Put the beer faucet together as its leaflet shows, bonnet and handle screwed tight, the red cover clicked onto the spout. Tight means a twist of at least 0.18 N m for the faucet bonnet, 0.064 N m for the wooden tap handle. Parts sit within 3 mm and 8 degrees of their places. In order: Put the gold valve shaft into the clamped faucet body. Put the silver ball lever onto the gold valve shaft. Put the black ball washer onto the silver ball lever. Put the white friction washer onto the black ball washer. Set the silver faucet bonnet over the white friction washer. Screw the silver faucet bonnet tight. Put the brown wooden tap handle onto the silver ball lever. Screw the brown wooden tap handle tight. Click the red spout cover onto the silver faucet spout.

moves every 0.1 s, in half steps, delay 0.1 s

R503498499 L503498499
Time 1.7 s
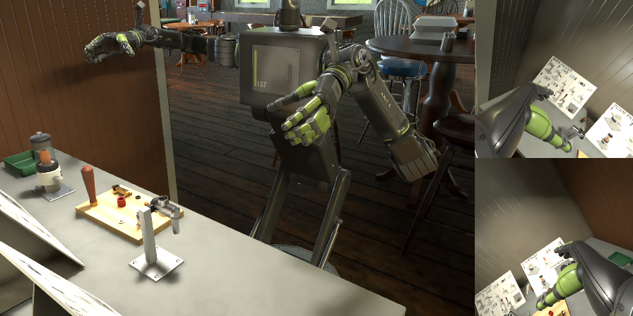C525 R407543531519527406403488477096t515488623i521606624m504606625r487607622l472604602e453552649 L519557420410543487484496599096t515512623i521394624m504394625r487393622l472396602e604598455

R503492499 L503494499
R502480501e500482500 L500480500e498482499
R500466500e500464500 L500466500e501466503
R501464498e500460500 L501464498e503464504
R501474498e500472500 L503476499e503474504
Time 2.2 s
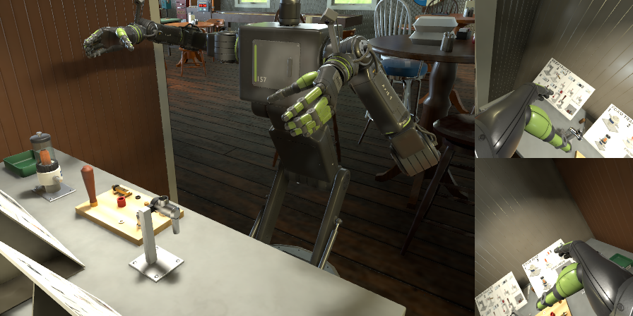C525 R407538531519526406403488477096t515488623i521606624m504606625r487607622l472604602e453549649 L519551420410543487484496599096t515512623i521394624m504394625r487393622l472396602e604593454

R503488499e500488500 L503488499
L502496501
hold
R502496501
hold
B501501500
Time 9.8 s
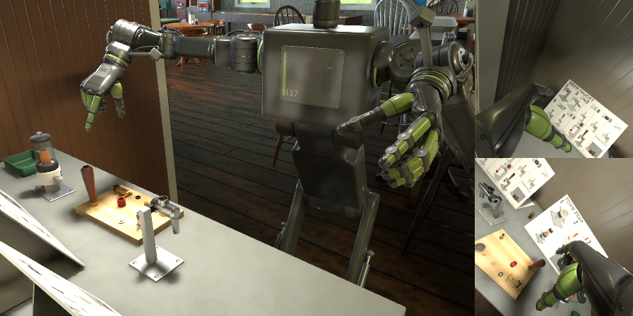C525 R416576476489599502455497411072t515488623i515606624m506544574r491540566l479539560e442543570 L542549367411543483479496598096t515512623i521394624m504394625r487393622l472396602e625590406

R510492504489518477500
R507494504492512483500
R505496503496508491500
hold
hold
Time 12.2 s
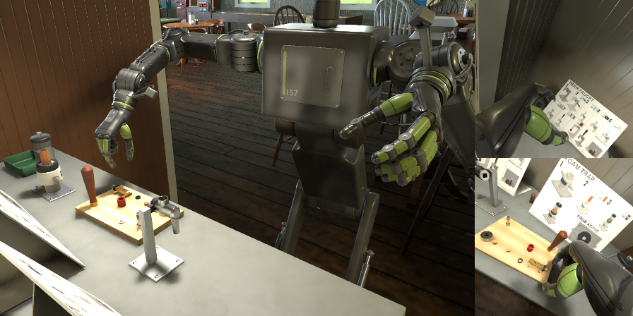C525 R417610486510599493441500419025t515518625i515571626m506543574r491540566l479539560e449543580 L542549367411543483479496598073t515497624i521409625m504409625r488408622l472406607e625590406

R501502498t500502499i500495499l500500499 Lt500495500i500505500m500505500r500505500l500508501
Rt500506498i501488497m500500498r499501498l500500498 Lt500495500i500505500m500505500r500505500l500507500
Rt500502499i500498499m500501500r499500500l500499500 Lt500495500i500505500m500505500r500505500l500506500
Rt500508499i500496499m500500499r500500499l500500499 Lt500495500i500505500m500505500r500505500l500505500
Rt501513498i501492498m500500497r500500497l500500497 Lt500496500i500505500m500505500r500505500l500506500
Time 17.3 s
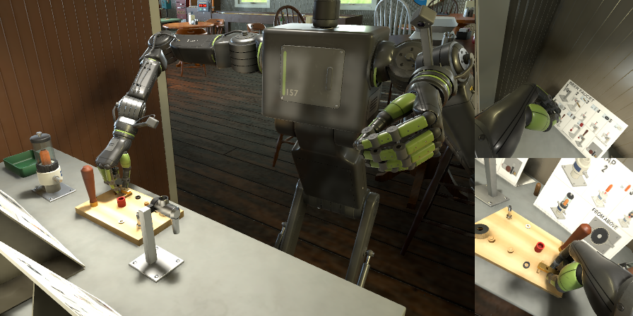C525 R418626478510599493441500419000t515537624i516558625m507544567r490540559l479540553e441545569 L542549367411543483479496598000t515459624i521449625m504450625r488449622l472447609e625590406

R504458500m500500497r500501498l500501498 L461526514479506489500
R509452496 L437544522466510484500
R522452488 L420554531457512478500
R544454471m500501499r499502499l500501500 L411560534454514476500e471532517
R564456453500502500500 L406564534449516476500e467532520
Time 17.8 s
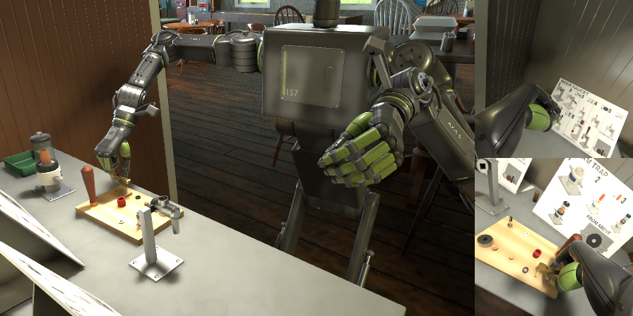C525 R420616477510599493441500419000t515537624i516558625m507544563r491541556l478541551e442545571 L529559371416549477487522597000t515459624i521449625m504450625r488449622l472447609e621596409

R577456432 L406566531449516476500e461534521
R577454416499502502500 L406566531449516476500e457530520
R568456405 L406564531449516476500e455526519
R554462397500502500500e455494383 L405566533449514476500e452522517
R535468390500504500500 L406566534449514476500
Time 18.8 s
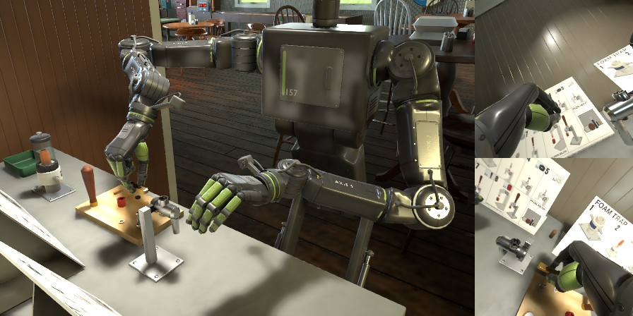C525 R443599430510599493438501421000t515537624i516558625m507545562r490543556l478542551e427544525 L477595388431552449536585538000t515459624i521449625m504450625r488449622l472447609e596608418

R512506491 L491506504
L500500500498500499500
hold
hold
hold
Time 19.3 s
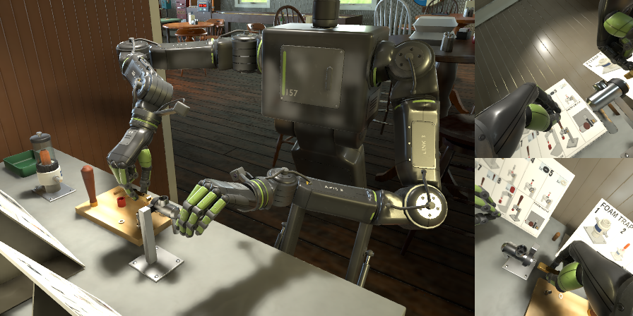C525 R445601427510599493438500421000t515537624i516558625m507545562r490543556l478542551e428545521 L473597389432550447540586530000t515459624i521449625m504450625r488449622l472447609e593608418

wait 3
R511498497501502503500
R517498492500504504500
R519498488501504506500
R518498490501504506500
hold
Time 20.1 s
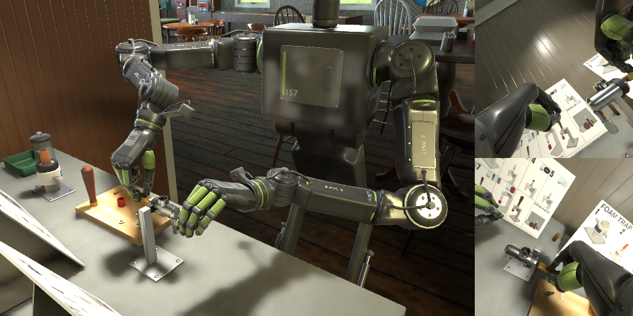C525 R447601425507599493437499423000t515537624i516558625m507545562r490543556l478542551e428545517 L473597389432550447540586531000t515459624i521449625m504450625r488449622l472447609e593608418

hold
hold
R503498502
hold
Rt503516495
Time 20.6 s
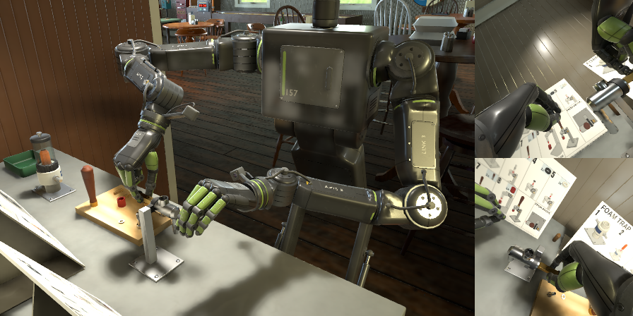C525 R448601424506600493436498423000t515537624i516558625m507545562r490543556l478542551e428545516 L473597389432550447540586530000t515459624i521449625m504450625r488449622l472447609e593608418

hold
hold
R504498498e501490491
R506500494e502492489
R509498494e501500491
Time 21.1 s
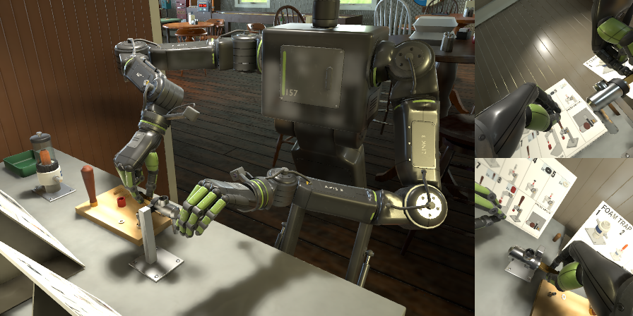C525 R449601424506600493436498423000t516537624i516558625m507545562r490543556l478542551e428545515 L473597389432550447540586530000t515459624i521449625m504450625r488449622l472447609e593608418

R510498495
R515496491
R519496488
R519498488
R518498490
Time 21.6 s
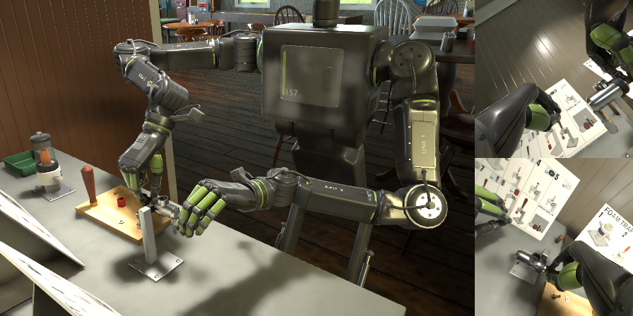C525 R451602422506600493436498423000t516537624i516558625m507545562r490543556l478542551e429545512 L473597389432550447540586531000t515459624i521449625m504450625r488449622l472447609e593608418

R513496494501498498500
hold
R503496499500500500500
hold
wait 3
Rt501508497i501492497
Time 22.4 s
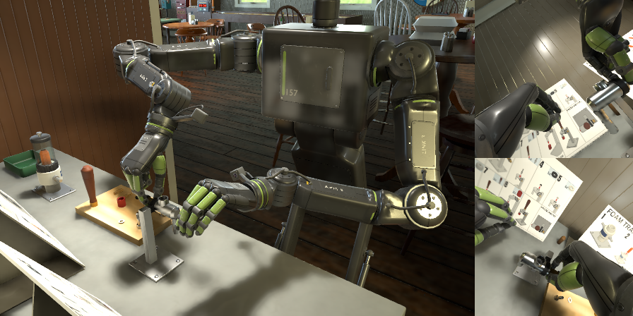C525 R453602420506600494436499423000t516537624i516558625m507545562r490543556l478542551e429545509 L473597389432550447540586531000t515459624i521449625m504450625r488449622l472447609e593608418

Rt501500500i500499500
Rt500498500i500502500
Rt500496500i500504500
Rt500492500i500508500m500500502r500499502l500499501
Rt500491500i499507500m500497504r501497503l501498505
Rt499495500i499503500m500500505r500498506l500499503
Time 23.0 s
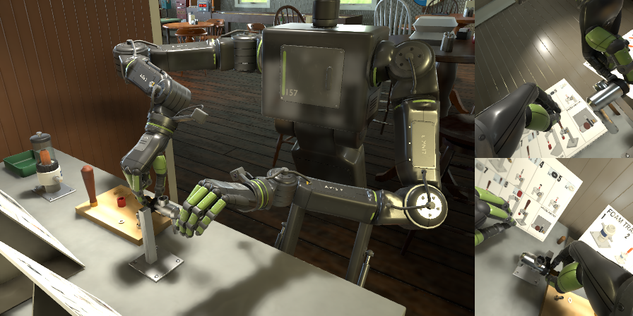C525 R453601420506600494436499423008t516532624i516563625m507545563r490542556l478542551e429545509 L473597389432550447540586531000t515459624i521449625m504450625r488449622l472447609e593608418

Rm500500506r500499504l501498504
R497498505m500500506l501498503
R487498513m499501504r500500502l501499504
R479498522m499500502r500500502l500500502
R474496526m500500502r500500502l500500502
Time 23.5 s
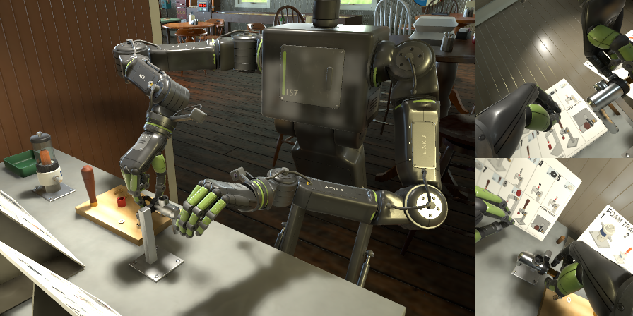C525 R452602421506600494436499423014t515526624i515567625m507544571r490540562l479539558e429545511 L473597389432550447540586531000t515459624i521449625m504450625r488449622l472447609e593608418

R474496524m500500502r500500502
R479498520m500500502r500500502
R487498513
hold
hold
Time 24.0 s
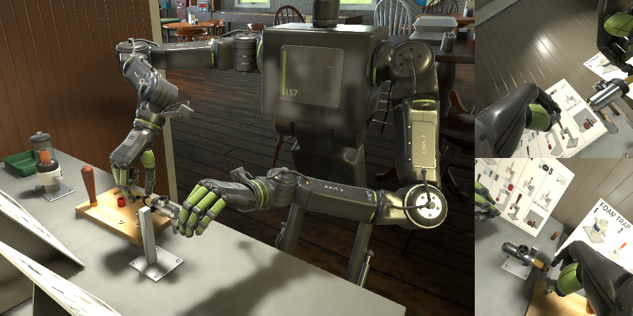C525 R445601427507600494436499423014t515526624i515567625m506544574r490540566l479539560e428545519 L473597389432550447540586530000t515459624i521449625m504450625r488449622l472447609e593608418

hold
Rt500505500i500496500
hold
Rt500505500i500495500
Rt500504500i500495500
Rt500504500i501495500
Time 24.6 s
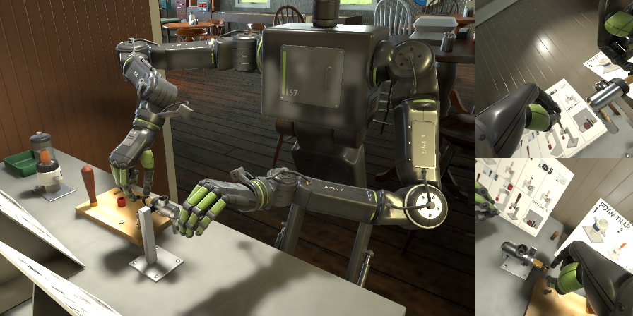C525 R445601427506600494436499423007t515531624i515563625m506544574r490540566l479539560e428545519 L473597389432550447540586531000t515459624i521449625m504450625r488449622l472447609e593608418

Rt500504500i501495500
Rt500504500i501495500
Rt500505500i500495500
Rt500505500i500495500
Rt500505500i500495500
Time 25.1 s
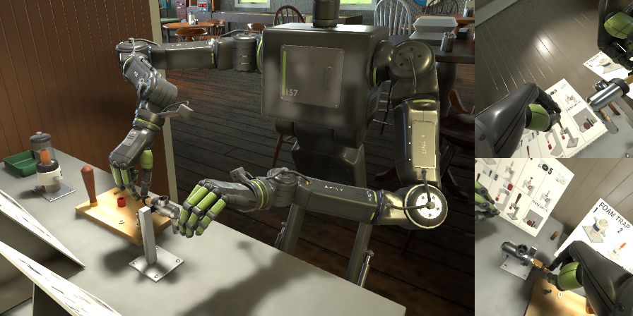C525 R445601427506600494436499423000t515537625i516555626m506544574r490540566l479539560e428545519 L473597389432550447540586531000t515459624i521449625m504450625r488449622l472447609e593608418

R507498497t500502499i500498499
R515496491t501508497i502491497m500500499r500500499l500500499
R523496486m500500497r500500497l501500497
R527498483t500505499i500499499e502496473
R523498486m500500498r500501498l500501498e502494478
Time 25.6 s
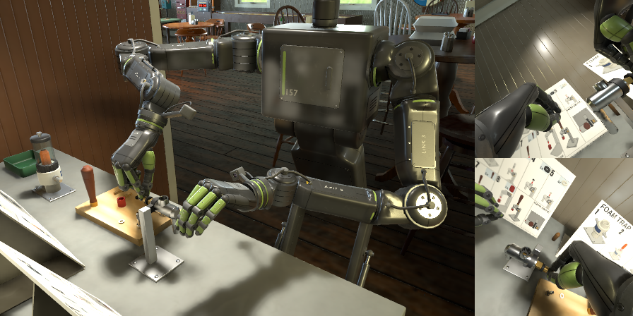C525 R448601425506600494436499423000t515539625i517549625m506544573r490540564l479539558e428545517 L473597389432550447540586531000t515459624i521449625m504450625r488449622l472447609e593608418

R516496489t500505499i500501500m500499500r500501500l500501500
R510498495t500505499m500500501r500500502l500500501
R508498498t500504499i500502500m500500502l500500502
Rr500500502
Rt500503499m500500502l500500501
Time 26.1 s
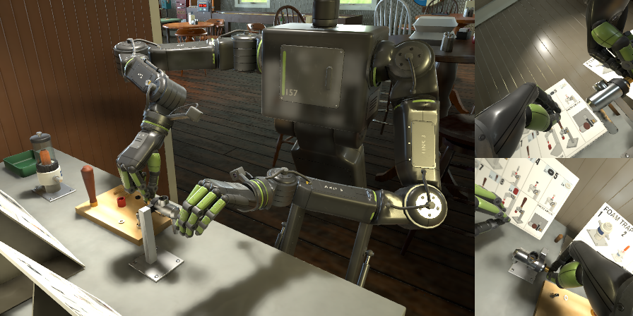C525 R450601423506600494436499423000t515539625i517550625m506543572r490540564l479539558e428545513 L473597389432550447540586530000t515459624i521449625m504450625r488449622l472447609e593608418

Ri500502500r500500501
Rl500500501
hold
Rt500504499
hold
hold
hold
Rt500503499
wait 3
Rt500504499
R506496499
R503484502t500501499i500504501
R499468506499496502500t500494499i499510501
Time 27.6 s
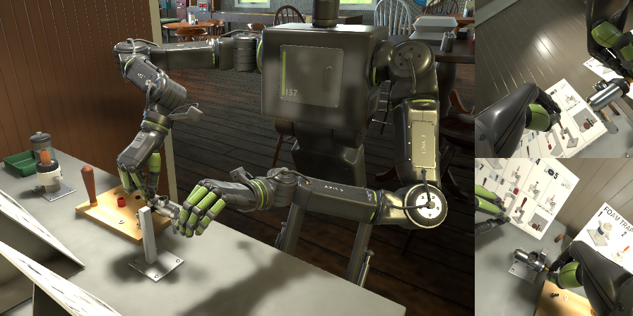C525 R451601423506600494436499423000t515539625i517550625m506543574r490540566l478539560e428544513 L473597389432550447540586531000t515459624i521449625m504450625r488449622l472447609e593608418

R494468510495484509500t500489500i498515501
R492482516491470515500t500490500i497518501
R492496521488454523500i499510499
R493504524487444529500i500503499
R493508524487442532500i500499499
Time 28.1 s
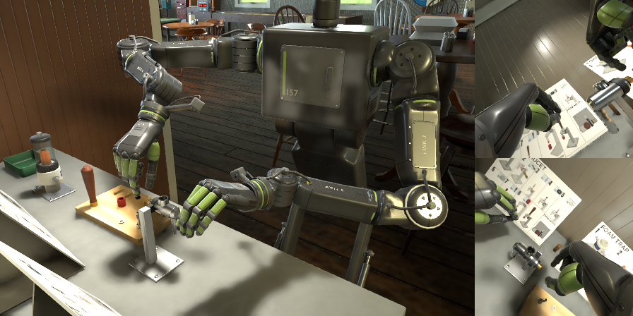C525 R448596426495599487460486409012t514528624i515567626m506544574r490540566l478539560e428544522 L473597389432550447540586531000t515459624i521449625m504450625r488449622l472447609e593608418

R493510524491442534500e501498559
R494512522491442537500t500501500
R495514520495442539500
R494518522498444541500
R491520523500446542500
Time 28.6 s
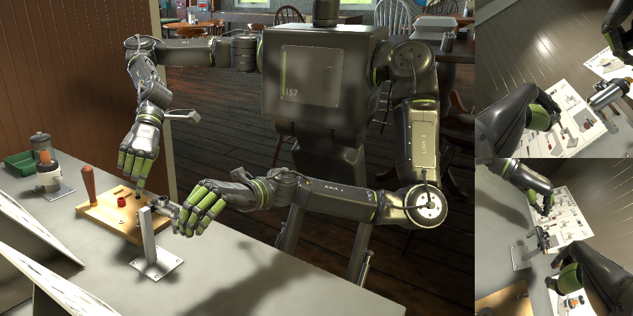C525 R445600431473592470521475405011t515528624i515566626m506544574r490540566l478539560e429544538 L473597389432550447540586531000t515459624i521449625m504450625r488449622l472447609e593608418

R491524523503448544500
R492524521505450545500
R496524518506456539500
R496526514504466531500
R499528509503482518500
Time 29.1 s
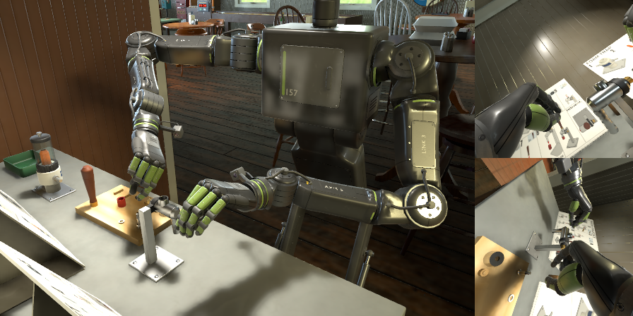C525 R441606436456579457566495425011t515529624i515566626m506544574r490540566l478539560e430542543 L473597389432550447540586531000t515459624i521449625m504450625r488449622l472447609e593608418

R502530504502494508500
R503520499
hold
R503498502
hold
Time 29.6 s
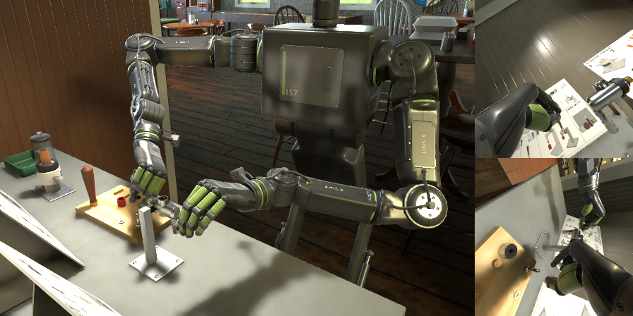C525 R441612437454576455570500428011t515529624i515566626m506544574r490540566l478539560e429544542 L473597389432551447540586531000t515459624i521449625m504450625r488449622l472447609e593608418

hold
hold
R503498499
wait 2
R500512504
R496528507
R497532505
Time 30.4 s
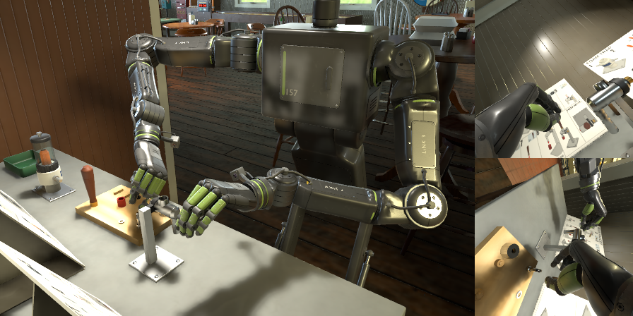C525 R441614437454576455570500428011t515529624i515566626m506544574r490540566l478539560e429544542 L473597389432550447540586531000t515459624i521449625m504450625r488449622l472447609e593608418

R501526503
R503524502
R504522500
R504512500
hold
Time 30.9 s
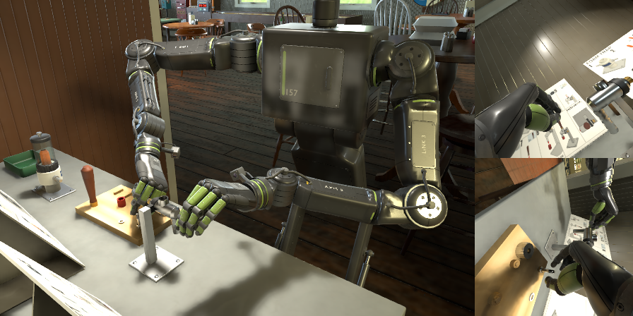C525 R440622438454577455570500428011t515529624i515566626m506544574r490540566l478539560e429549541 L473597389432550447540586531000t515459624i521449625m504450625r488449622l472447609e593608418

hold
Rt500505500i500496500
hold
Ri500496500
Rt500504500i500495500
Rt500504500
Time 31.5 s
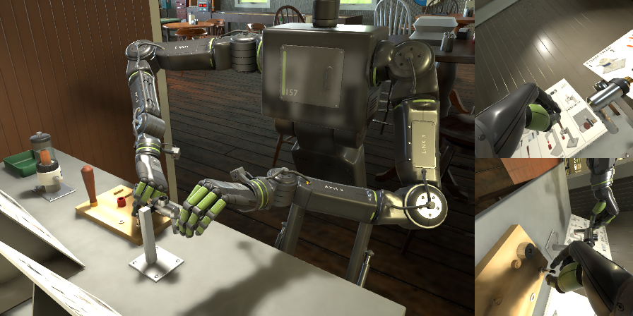C525 R440622438454577455570500428004t515533624i515561626m506544574r490540566l478539560e429549541 L473597389432550447540586531000t515459624i521449625m504450625r488449622l472447609e593608418

Rt500504500i501495500
Rt500504500i501495500
Rt500504500i501495500
Rt500503499i500496499
R502498501t501507497i501492496m500500497r500500498l501500498
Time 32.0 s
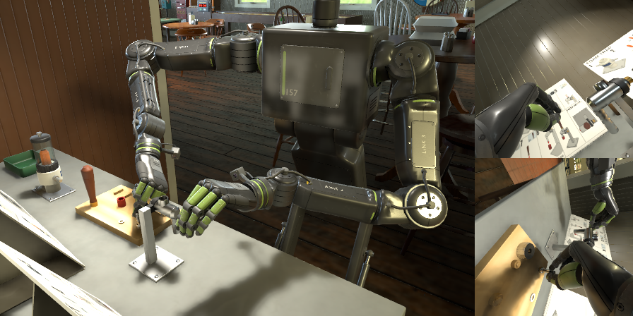C525 R440622438454577455570500428000t515537625i516557627m506544574r490540566l478539560e429549541 L473597389432550447540586531000t515459624i521449625m504450625r488449622l472447609e593608418

Rr500500497
Rt501509497i501491497m500500497l501500497
Rt501509498m500500497r500500497
Rm500500497r500500497l500500498
Rt501508498m500500497r500500497l500500498
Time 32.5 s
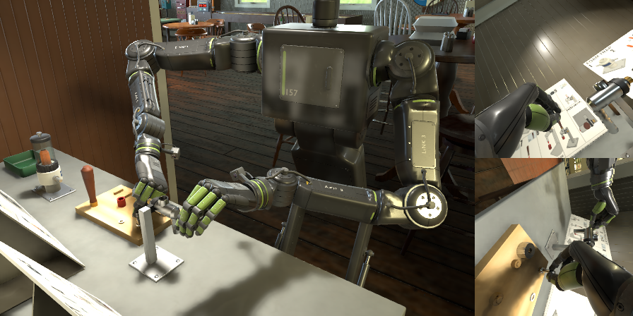C525 R440622438454577455570500428000t515538624i516556626m506544570r490540562l479539556e429549541 L473597389432550447540586531000t515459624i521449625m504450625r488449622l472447609e593608418

hold
R503492499m500500497r500501498l500501498
R503486499
hold
Rm500501498r499501499l500501499
hold
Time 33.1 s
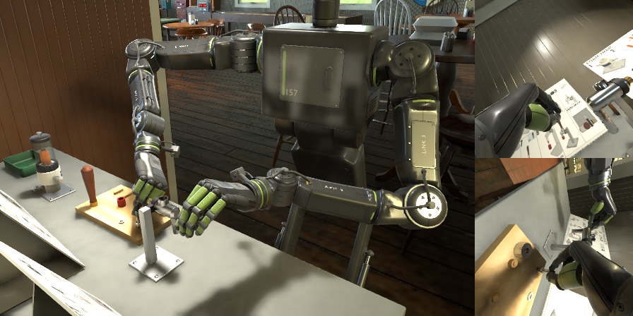C525 R440620438454577455570500428000t515538625i516556626m506544566r491541559l479540553e429548541 L473597389432550447540586531000t515459624i521449625m504450625r488449622l472447609e593608418

hold
hold
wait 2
R502478501
R502458501e498472503
R507446497e501466503 Le500500500
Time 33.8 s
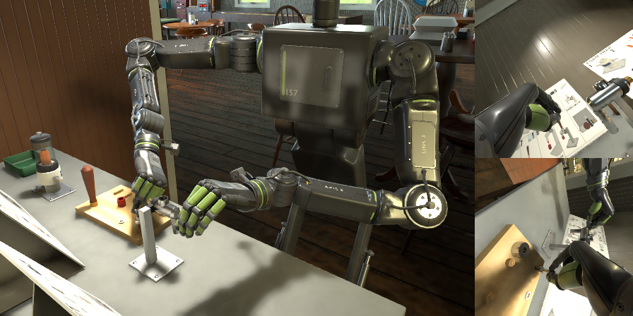C525 R440617438454576455570500428000t515538625i516556626m506545564r490542558l478541553e429547541 L473597389432551447540586531000t515459624i521449625m504450625r488449622l472447609e593608418

R511438493
R520422482
R529406471500502500500
R539396463
R545394457500502500500
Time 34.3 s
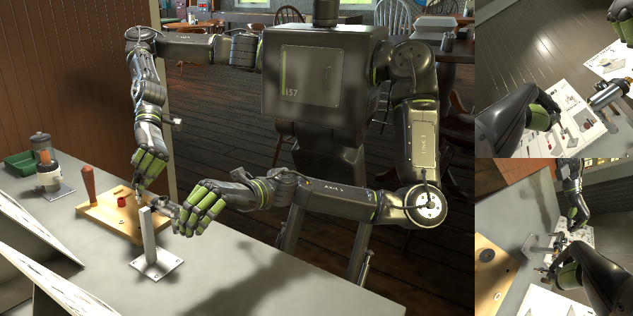C525 R445597433454576455569500428000t515538625i516555626m506545564r490542558l478541553e429538540 L473597389432550447540586530000t515459624i521449625m504450625r488449622l472447609e593608418

R554400446500504500500e500446434
R561416439e504442420
R562448437500502500500
R556482443500502500500
R535512465
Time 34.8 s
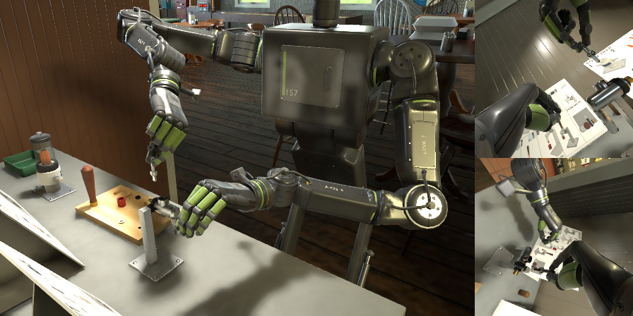C525 R458577419453577457568500426000t515538625i516556626m506545564r490542558l478541553e430525523 L473597389432550447540586531000t515459624i521449625m504450625r488449622l472447609e593608418

R515524488
R504518500
hold
hold
hold
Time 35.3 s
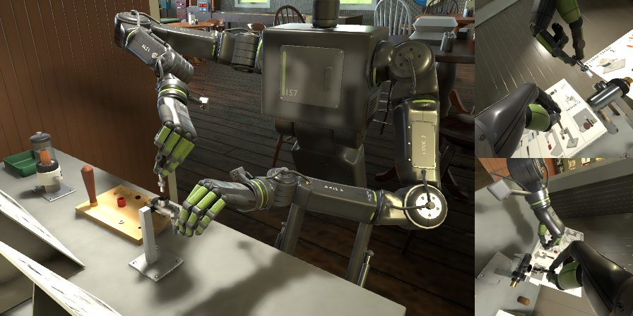C525 R462581414453577457567500426000t515538625i516555626m506545564r490542558l478541553e430527515 L473597389432550447540586530000t515459624i521449625m504450625r488449622l472447609e593608418

hold
hold
hold
R502504501498502499500
R503510502497504501500
R502512504497506501500
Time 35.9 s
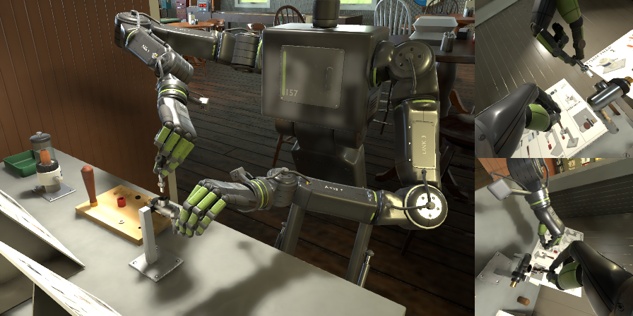C525 R462581414453577457567499426000t515538625i516555626m506545564r490542558l478541553e430527515 L473597389432550447540586531000t515459624i521449625m504450625r488449622l472447609e593608418

R503510502498504499500
R502504501498502499500
hold
hold
hold
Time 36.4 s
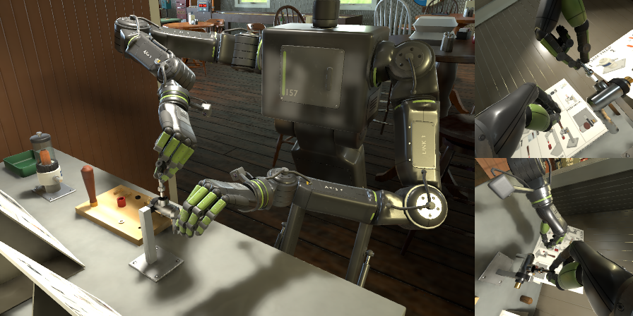C525 R462584415452576457565498424000t515538625i516555626m506545564r490542558l478541553e429530515 L473597389432550447540586531000t515459624i521449625m504450625r488449622l472447609e593608418

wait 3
R504502500
R506504501499502502500
R504508500
R503510502
R502512501
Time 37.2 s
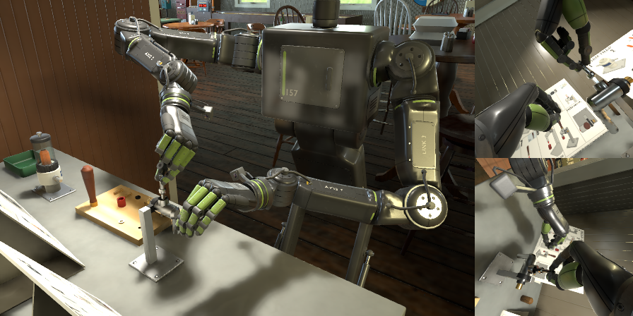C525 R462585414451576457564498423000t515538625i516555626m506545564r490542558l478541553e429531515 L473597389432550447540586531000t515459624i521449625m504450625r488449622l472447609e593608418

R502510501
R502508501
R503506502
hold
hold
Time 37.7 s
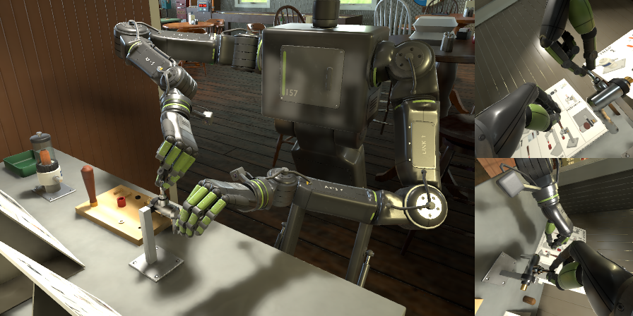C525 R462588415451576457564498423000t515538625i516555626m506545564r490542558l478541553e429533514 L473597389432550447540586531000t515459624i521449625m504450625r488449622l472447609e593608418

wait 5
R503504499
R503512499
R503512502
R503508502
R503504502
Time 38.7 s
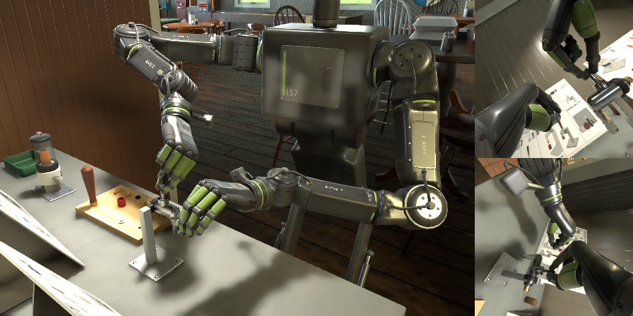C525 R462590415451576457564498423000t515538625i516555626m506545564r490542558l478541553e429534514 L473597389432550447540586531000t515459624i521449625m504450625r488449622l472447609e593608418

hold
hold
hold
hold
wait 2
Rt501505499i501496499
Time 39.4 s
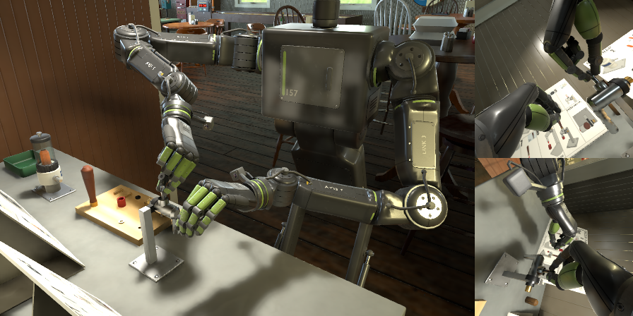C525 R462591415451576457564498423000t515538625i516555626m506545564r490542558l478541553e429535514 L473597389432550447540586531000t515459624i521449625m504450625r488449622l472447609e593608418

Rt499500500i500499500
Rt500498500i500502500
Rt500496500i499504500
R503498499t501491499i499510499m500500502r500500502l500500501
Ri499508499m500499505r500499504l500500503
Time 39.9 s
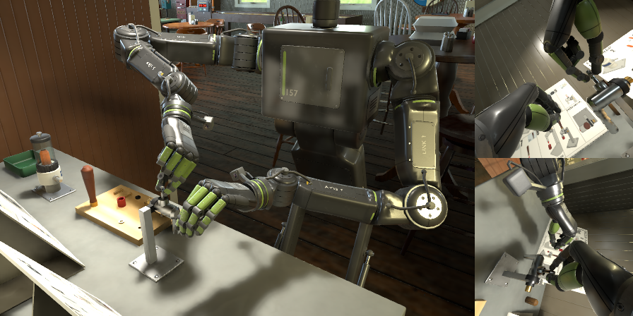C525 R462591415451576457564498423002t515534625i516559626m506545564r490542558l478541553e429535514 L473597389432550447540586531000t515459624i521449625m504450625r488449622l472447609e593608418

Rt500496500m500500504r500500504l501498505
Ri500501500m500499506r500500504
R503488502m500499505r500500502l500500502
R503470502r500500502l500500502e503476502
R502458501m500500502r500500502
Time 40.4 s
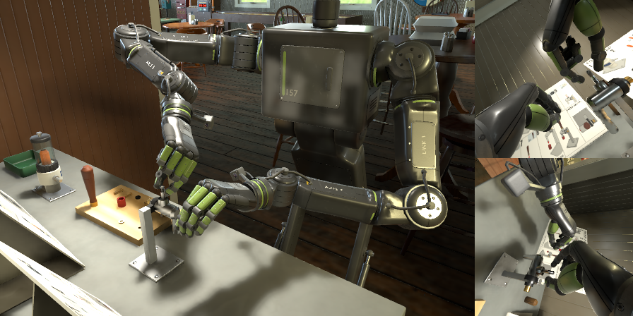C525 R462590415451576457564498423011t515529625i515565625m507543572r490541564l478540558e429535514 L473597389432550447540586531000t515459624i521449625m504450625r488449622l472447609e593608418

R503458499
R502468501r500499501l500499501
Rr500499501
hold
Rl501500500
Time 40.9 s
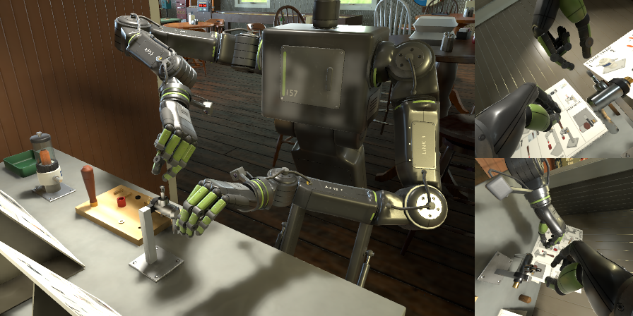C525 R462582415451576457564498423011t515529625i515565625m507543574r490540566l478539560e430529515 L473597389432550447540586531000t515459624i521449625m504450625r488449622l472447609e593608418

hold
Rt500499500i499502501
Rt500490501i499512502
Rt500476502i499525502
Rt500467499i500532498
Rt500470497i501526496
hold
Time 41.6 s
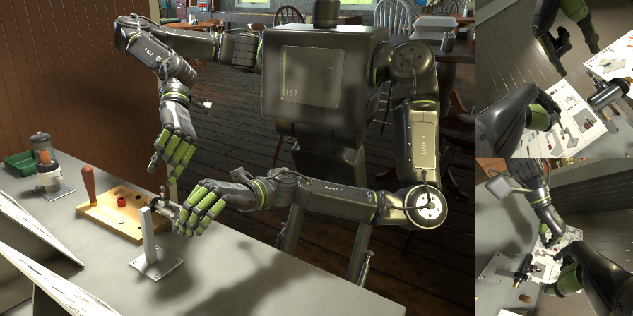C525 R462582415451576457564498423046t515506626i514592627m507543574r490540566l479539560e430529515 L473597389432550447540586531000t515459624i521449625m504450625r488449622l472447609e593608418

hold
hold
hold
R494500517500506496500t500515501i500488501
R481504538501514491500
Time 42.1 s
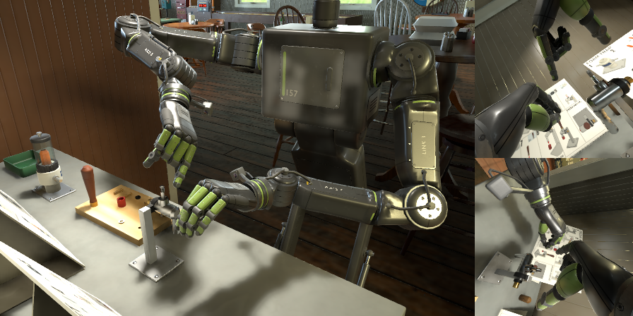C525 R462583415451576457564498423071t515488623i515605624m507543574r490540566l479539560e430529515 L473597389432550447540586531000t515459624i521449625m504450625r488449622l472447609e593608418

R468510560504522486500t500513498i500488498
R455516578506528483500t500509493i500487488
R448526588506534483500t501511485i501486483
R448534592506536483500t501509485i501490486e507530591
R449542591506536483500t501510490i501491494e513528593
